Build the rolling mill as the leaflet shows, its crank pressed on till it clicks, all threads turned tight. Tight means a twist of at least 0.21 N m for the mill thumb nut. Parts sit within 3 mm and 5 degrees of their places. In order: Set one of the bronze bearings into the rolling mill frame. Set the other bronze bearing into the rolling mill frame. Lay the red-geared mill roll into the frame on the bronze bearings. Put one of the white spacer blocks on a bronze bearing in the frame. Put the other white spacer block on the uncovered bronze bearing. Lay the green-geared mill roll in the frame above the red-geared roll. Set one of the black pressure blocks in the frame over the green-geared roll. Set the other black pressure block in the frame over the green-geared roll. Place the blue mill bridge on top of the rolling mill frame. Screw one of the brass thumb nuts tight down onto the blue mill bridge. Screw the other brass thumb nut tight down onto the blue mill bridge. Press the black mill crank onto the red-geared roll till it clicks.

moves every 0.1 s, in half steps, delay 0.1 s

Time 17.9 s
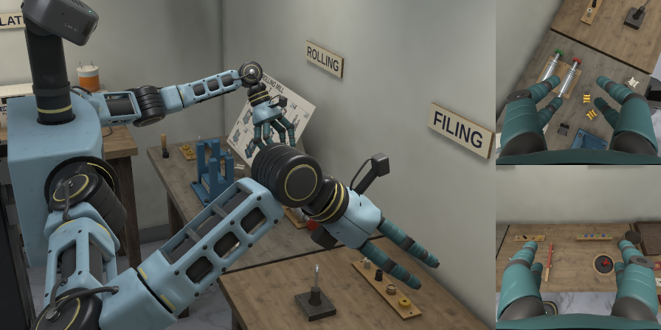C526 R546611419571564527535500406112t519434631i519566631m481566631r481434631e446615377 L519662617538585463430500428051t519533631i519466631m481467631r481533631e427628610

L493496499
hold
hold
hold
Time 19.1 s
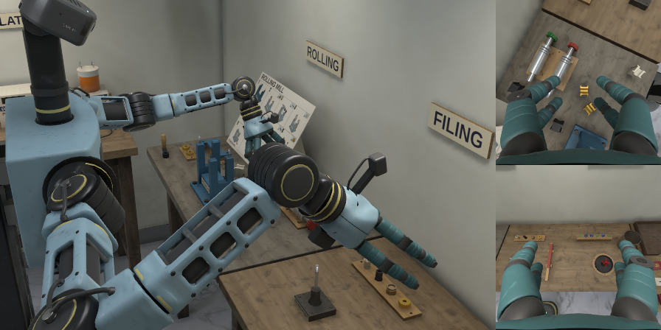C526 R545611419572564527535501406112t519434631i519566631m481566631r481434631e446615377 L511678619534588467430500428051t519533631i519466631m481467631r481533631e419635612

L469606500508500509500
L484588496
L496568493504500504500
L500542494
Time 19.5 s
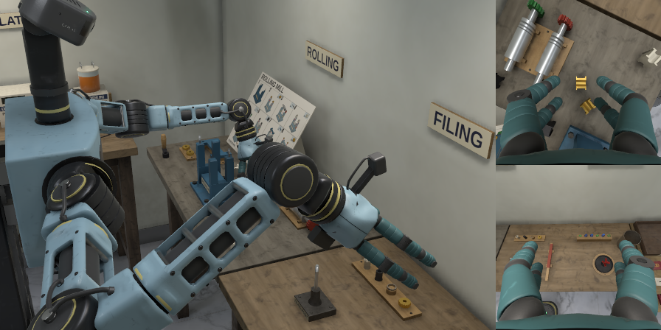C526 R545611419572564527535501406112t519434631i519566631m481566631r481434631e446615377 L507693618531590470430500428051t519533631i519466631m481467631r481533631e418639611

hold
hold
hold
hold
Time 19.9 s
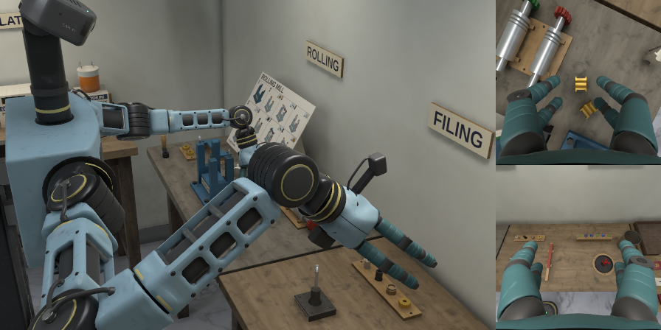C526 R545611419572564527535501406112t519434631i519566631m481566631r481434631e446615377 L508696618530591470430500429051t519533631i519466631m481467631r481533631e418640610

L500516497
L503532492
L506546489500498500500
L507550487
L509550489
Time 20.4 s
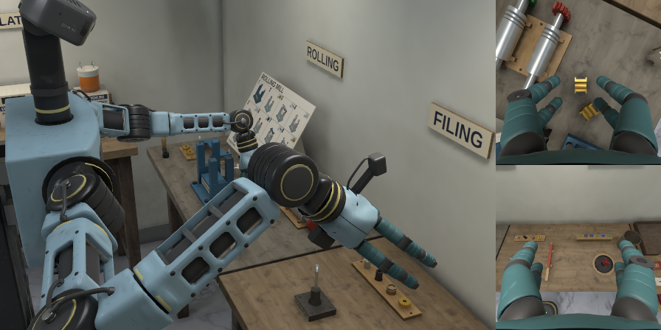C526 R545611419572564527535501406112t519434631i519566631m481566631r481434631e446615377 L508700617530591470430500428051t519533631i519466631m481467631r481533631e420642608

L507548490
L506542492
L504536493
hold
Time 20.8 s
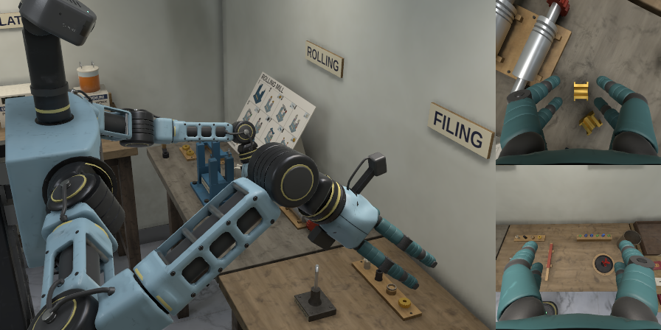C526 R545611419572564527535501406112t519434631i519566631m481566631r481434631e446615377 L510708615530591470430500428051t519533631i519466631m481467631r481533631e423644606

L500512497
hold
hold
hold
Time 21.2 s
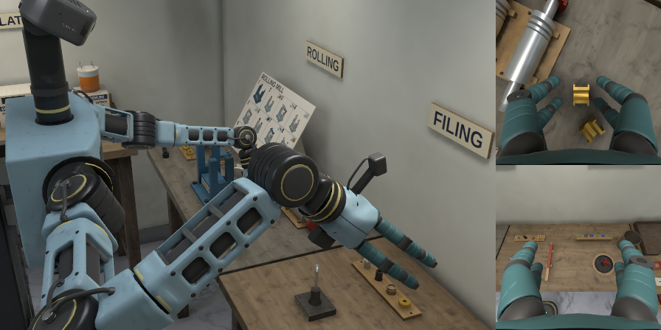C526 R545611419572564527535501406112t519434631i519566631m481566631r481434631e446615377 L510710615530591471430500428051t519533631i519466631m481467631r481533631e423644605

Lt500504500i500497500m500507500r500493500
Lm500511502r500489502
Li500497500m500522495r500478495
Lm500522494r500478494
Lm500521493r500479493
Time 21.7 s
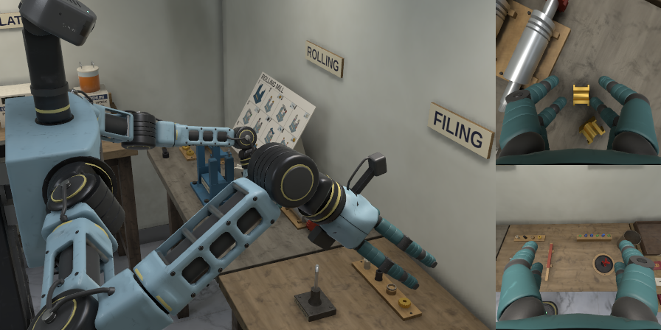C526 R545611419572564527535501406112t519434631i519566631m481566631r481434631e446615377 L510710615530591471430500428057t519537631i519464631m481481630r481520630e423644605

Lm500520491r500480491
Lm500520490r500480490
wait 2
Lm500510496r500490496
Lm500499500r500501500
Lt500501500i500499500m500498500r500502500
Lt500498500i500502500
Lt500496500i500504500
L496496501
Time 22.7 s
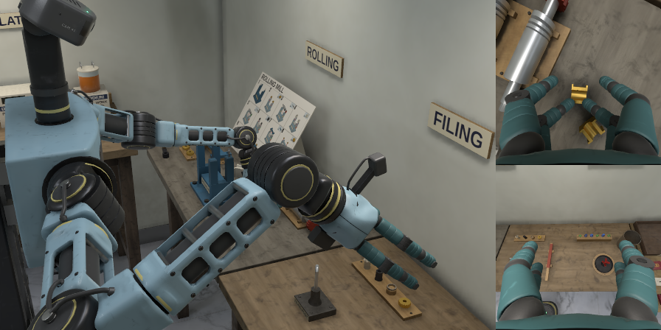C526 R545611419572564527535501406112t519434631i519566631m481566631r481434631e446615377 L510710615530591471430500428055t519536631i519465631m481486628r481514628e423644605

L493478504
L489454508i500501500
L483426517499508499500m500488502r500512502
L479412521499516499500m500484503r500516503
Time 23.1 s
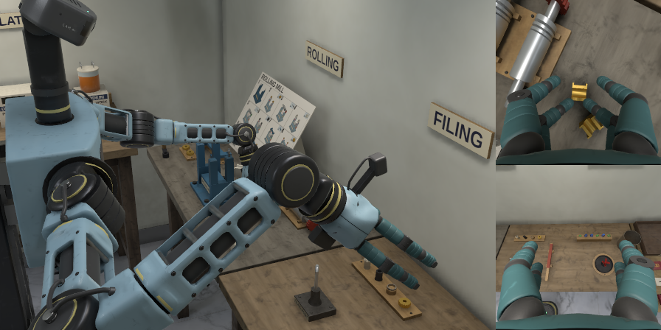C526 R545611419572564527535501406112t519434631i519566631m481566631r481434631e446615377 L509705616530591471430500429050t519533631i519467631m481484628r481517628e421643607

L482438515499516499500m500484503r500515503
L489474508500512500500r500510501
L496500501
L499504499500504500500m500497500r500503500
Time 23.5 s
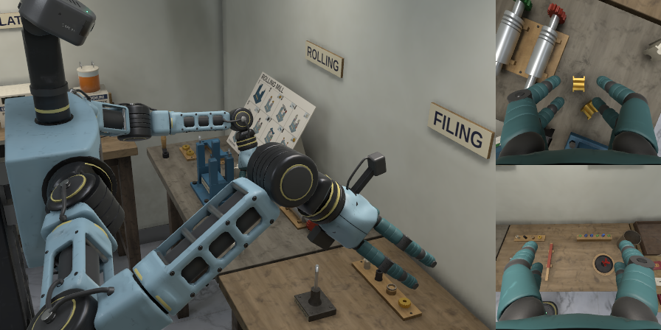C526 R545611419572564527535501406112t519434631i519566631m481566631r481434631e446615377 L507698618528591468425500434050t519533631i519467631m481469631r481531631e420640609

L499502499
hold
hold
L500516497
L501532493
